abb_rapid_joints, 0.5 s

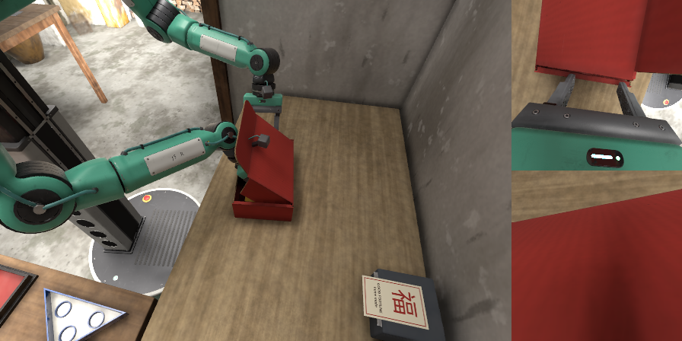R joints 19 9 -53 72 -15 -54 62, 595 -45 34, 64 -1 -77, -2 -100 0, 90. L joints 23 16 -37 76 48 -76 -65, 558 86 85, -1 -41 -91, -100 2 0, 70. Torso joints 904. Base. Camera 596 -500 633, -7 62 -78, 100 7 -3
T_ROB_R: MoveAbsJ [18.6,8.8,-52.7,72.3,-14.9,-53.9,62.3], vmax, fine, tool0;
T_ROB_R: g_MoveTo 90.3;
T_ROB_L: MoveAbsJ [22.9,15.6,-36.6,76.1,47.7,-75.8,-65.1], vmax, fine, tool0;
T_ROB_L: g_MoveTo 70.1;
Set_torso [903.7];
Set_base [0.0,0.0,0.0];

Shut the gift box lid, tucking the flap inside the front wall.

T_ROB_R: MoveAbsJ [14.6,13.1,-53.5,87.7,-13.1,-64.3,60.7], vmax, fine, tool0;
T_ROB_L: MoveAbsJ [22.8,15.2,-37.1,75.1,46.7,-75.1,-64.8], vmax, fine, tool0;
T_ROB_L: g_MoveTo 69.8;
Set_torso [902.0];
Set_base [0.2,0.0,0.0];
